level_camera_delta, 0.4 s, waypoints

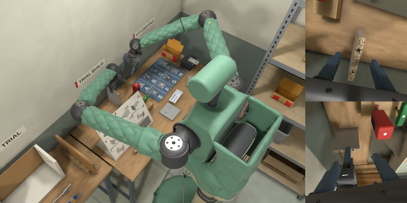R -127 1460 1333, -28 89 -36, 87 7 -49, 67. L -223 1575 1257, 0 100 0, -59 0 -81, 60. Base. Camera 2596, 3 81 59, 100 -4 0

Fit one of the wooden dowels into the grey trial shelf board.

R561458436512484500487 L499500500 B500500500
